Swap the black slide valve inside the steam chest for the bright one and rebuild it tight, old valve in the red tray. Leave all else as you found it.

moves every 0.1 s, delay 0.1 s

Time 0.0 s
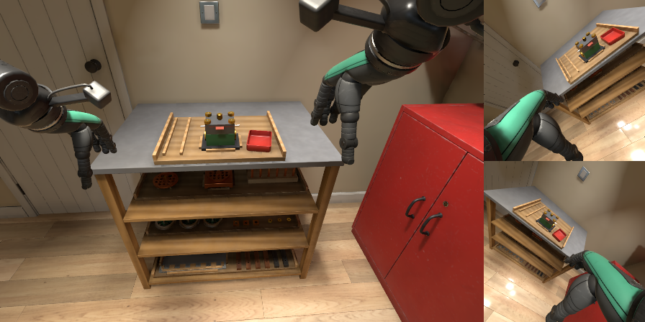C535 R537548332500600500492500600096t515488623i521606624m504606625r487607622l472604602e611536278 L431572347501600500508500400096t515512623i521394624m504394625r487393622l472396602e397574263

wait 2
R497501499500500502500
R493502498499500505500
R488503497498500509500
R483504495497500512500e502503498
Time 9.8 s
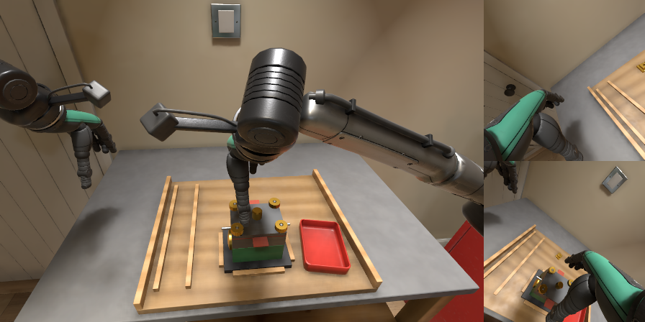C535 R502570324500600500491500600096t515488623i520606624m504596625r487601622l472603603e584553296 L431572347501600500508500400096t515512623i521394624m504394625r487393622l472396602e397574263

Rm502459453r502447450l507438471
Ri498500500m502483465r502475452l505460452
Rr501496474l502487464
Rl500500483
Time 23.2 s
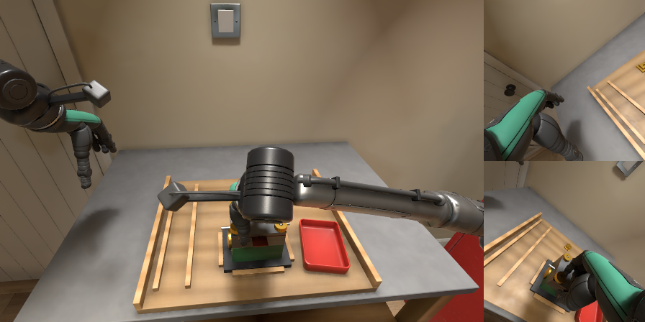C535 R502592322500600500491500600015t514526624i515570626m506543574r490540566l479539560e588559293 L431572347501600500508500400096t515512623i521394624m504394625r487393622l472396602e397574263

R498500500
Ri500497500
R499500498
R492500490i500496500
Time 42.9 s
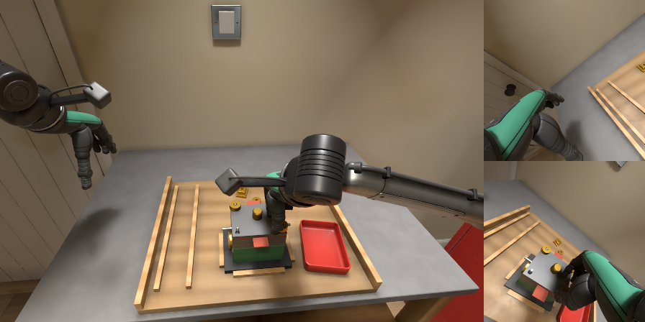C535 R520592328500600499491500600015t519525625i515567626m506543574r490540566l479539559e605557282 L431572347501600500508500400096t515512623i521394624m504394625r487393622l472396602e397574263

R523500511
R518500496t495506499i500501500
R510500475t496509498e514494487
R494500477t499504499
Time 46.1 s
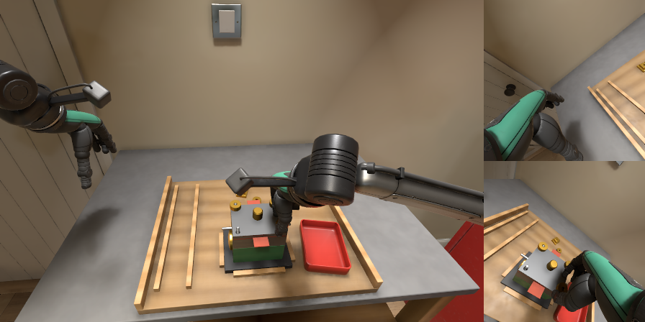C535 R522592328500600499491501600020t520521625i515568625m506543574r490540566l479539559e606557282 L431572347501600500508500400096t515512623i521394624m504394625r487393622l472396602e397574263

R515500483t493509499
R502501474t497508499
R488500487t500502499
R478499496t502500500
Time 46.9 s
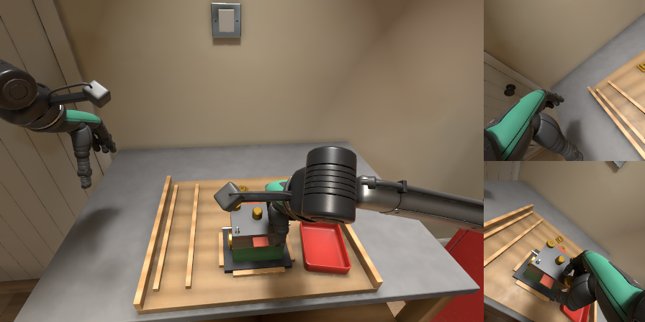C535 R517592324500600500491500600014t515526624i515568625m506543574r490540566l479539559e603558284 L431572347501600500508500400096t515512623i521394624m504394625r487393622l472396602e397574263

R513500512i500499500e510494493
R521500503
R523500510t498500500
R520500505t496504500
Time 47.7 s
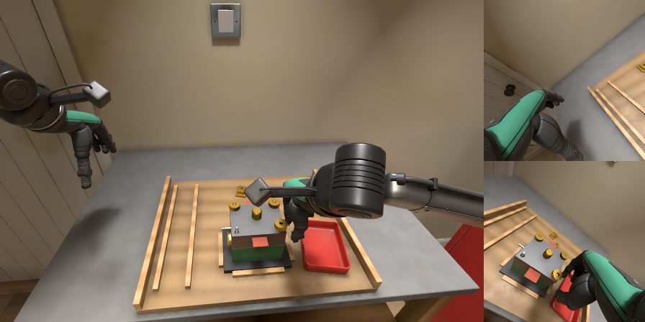C535 R524592323500600500491500600014t514527624i515569626m506543574r490540566l479539559e609556278 L431572347501600500508500400096t515512623i521394624m504394625r487393622l472396602e397574263

R477500490i500499500
R481500495i501495499
R488500518i501493499
R499499527
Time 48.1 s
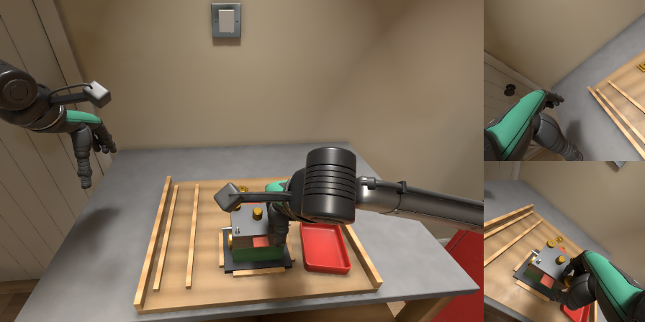C535 R518592322500600500491500600015t515526625i515569625m506543574r490540566l479539559e604558283 L431572347501600500508500400096t515512623i521394624m504394625r487393622l472396602e397574263

R512500513i500499500e509494494
R521500504i500501500
R524500510
R520500505t496504499
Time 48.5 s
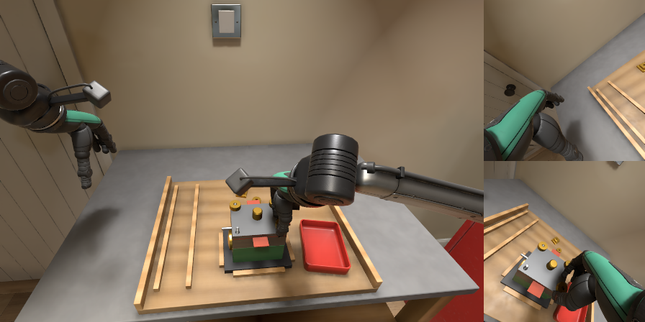C535 R523592329500600499491501600022t516518626i516568625m506543574r490540566l479539559e607556281 L431572347501600500508500400096t515512623i521394624m504394625r487393622l472396602e397574263

R514500483t498509498
R501500473
R487499486t500501500
R482498502
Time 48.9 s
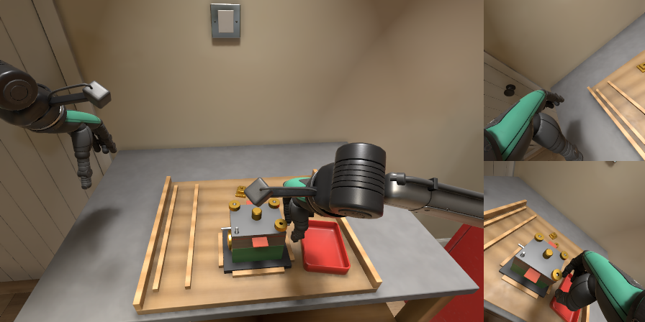C535 R524592323500600500491500600014t514527624i515569625m506543574r490540566l479539559e609556278 L431572347501600500508500400096t515512623i521394624m504394625r487393622l472396602e397574263

R489498508i500498500
R496498507t501499500
hold
hold
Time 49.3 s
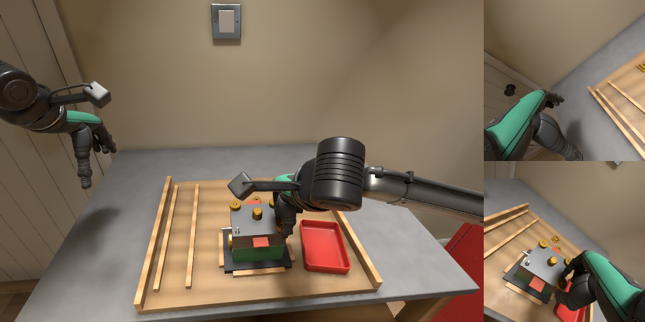C535 R522591326500600500491500600015t515526624i515568626m506543574r490540566l479539559e606557281 L431572347501600500508500400096t515512623i521394624m504394625r487393622l472396602e397574263

hold
Rt500504500i500495500
hold
Rt500504500i500494500
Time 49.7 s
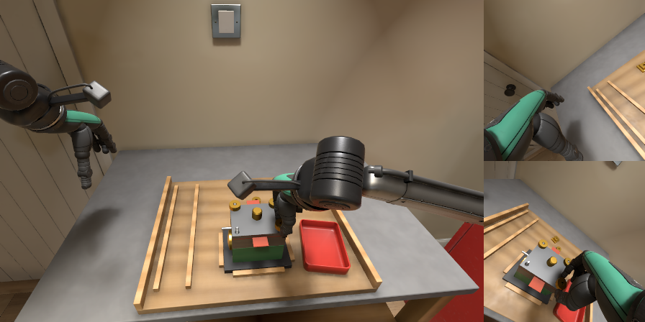C535 R522591326500600500491500600012t515527624i515565626m506543574r490540566l479539559e606557281 L431572347501600500508500400096t515512623i521394624m504394625r487393622l472396602e397574263

Rt500501499i500498499
Rt501506499i501493498m500500499r500500499l500500499
Rt501511497i502489496m500500497r500500497l501500497
R500499500500497500500t501513497i502488497
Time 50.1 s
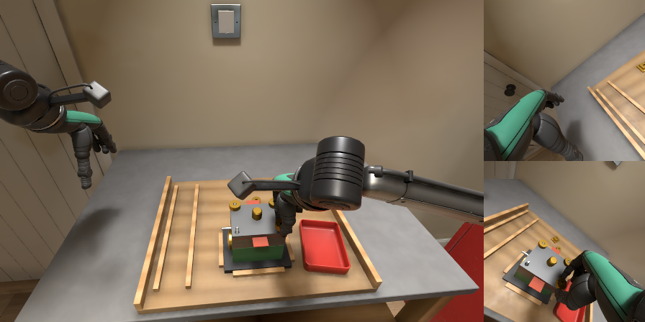C535 R522591326500600500491500600009t515528624i516563625m506543573r490540565l479539558e606557281 L431572347501600500508500400096t515512623i521394624m504394625r487393622l472396602e397574263

R500498500500491500500t501513497m500500497r500500497l501501497
R500496500500489500500i501489497m500500497r500500497l500500498
R501495499500491500500i501488496m500500497r500500497l500500498
R500496500500495500500m500500497r500500497l500500498
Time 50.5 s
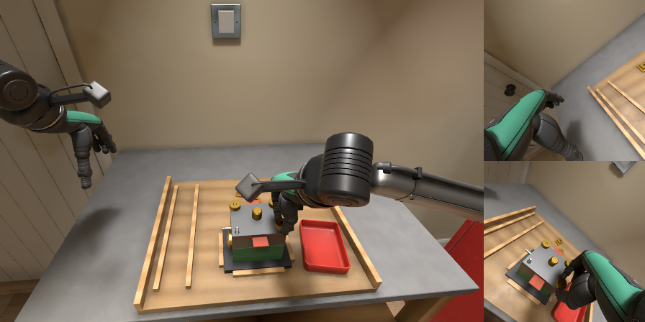C535 R522590326500600500479500598008t515529624i515562625m507544569r490540561l479539555e608556279 L431572347501600500508500400096t515512623i521394624m504394625r487393622l472396602e397574263

R500498500
Rm500500497r500501497l500501498
hold
Rm500500497l500501498
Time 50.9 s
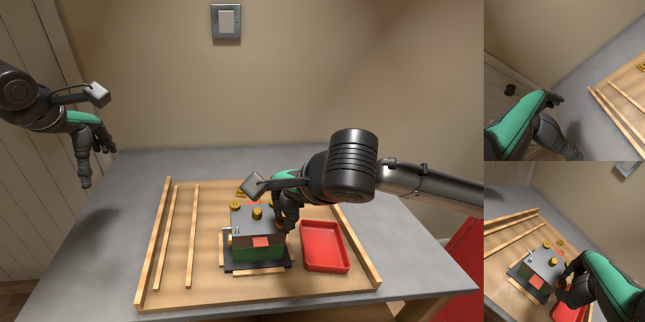C535 R522590326500600499477501597008t514529624i515562625m507544566r490540558l479540553e609556279 L431572347501600500508500400096t515512623i521394624m504394625r487393622l472396602e397574263

R500498499500501500500r499501499
R500495499500503500500
R500490503500503500500t503513496m500501499r500501499l500501499
R500486510500502500500
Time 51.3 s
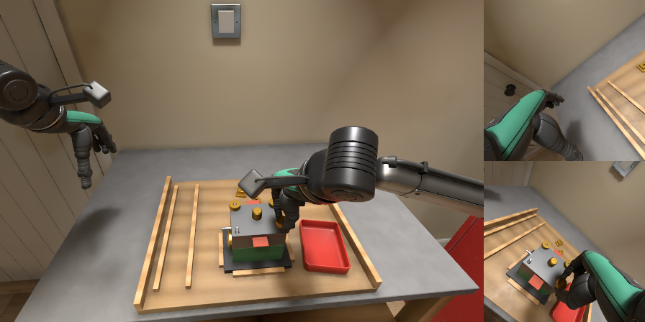C535 R522588326500600500480500598009t515529624i515562625m507544564r490541557l478541551e608555280 L431572347501600500508500400096t515512623i521394624m504394625r487393622l472396602e397574263

R500487522500502500500e492493509
R499493536500503500500m500501499r499502499e489495512
R499499547500504500500
R499502551501504500500
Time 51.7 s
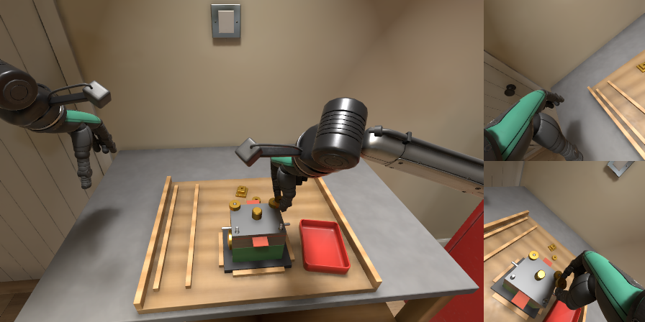C535 R521584339500600499484501599009t516529624i515562625m507545563r490543556l478542551e603553284 L431572347501600500508500400096t515512623i521394624m504394625r487393622l472396602e397574263

R500511547501503500500
R500526539501503500500
R500539531
R499544527501502500500e489514503
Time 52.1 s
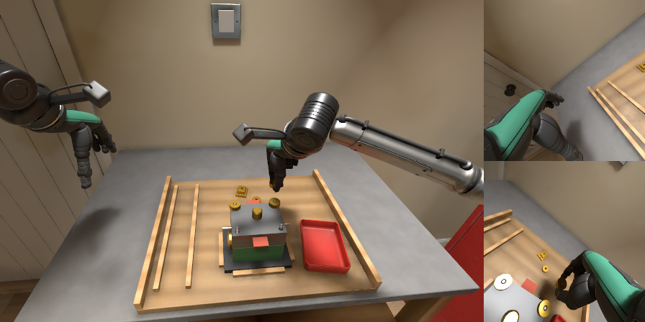C535 R521594356500600499488501599009t516529624i515562625m507545562r489543556l478542551e597557288 L431572347501600500508500400096t515512623i521394624m504394625r487393622l472396602e397574263

R499544526501502501500e489513503
R500543524501502500500t501512497
R500538518
R500528510501501500500
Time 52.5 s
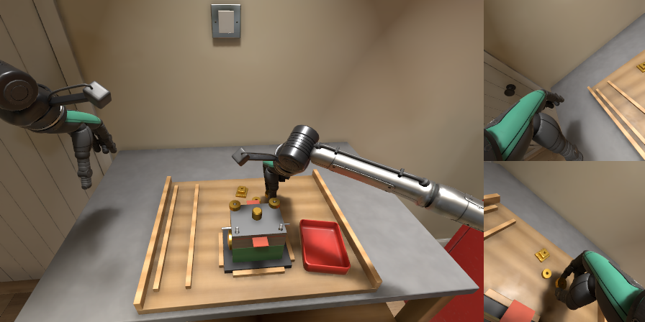C535 R521611366500600499490501600009t515529624i515562625m507545562r489543556l478542551e592563290 L431572347501600500508500400096t515512623i521394624m504394625r487393622l472396602e397574263

R500519503
R500511500
R500506500
hold
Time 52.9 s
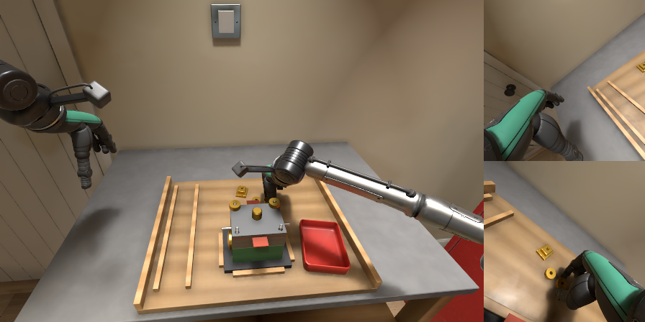C535 R521617367500600500491500600009t515529624i515562625m507545562r489543556l478542551e591565290 L431572347501600500508500400096t515512623i521394624m504394625r487393622l472396602e397574263

Rt501506499i501494499
Rt500501500i500501500
Rt500499500
Rt500499500i500502500
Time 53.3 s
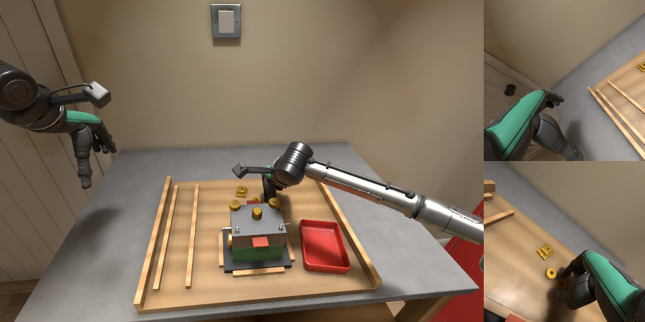C535 R521617367500600500491500600011t515528624i515563625m507545562r489543556l478542551e591565290 L431572347501600500508500400096t515512623i521394624m504394625r487393622l472396602e397574263

Rt500498500i500502500
Rt500497500i500503500
Rt500494500i499507500m500499504r500498504l500499503
Rt500494500i499508500m500499506r500499504
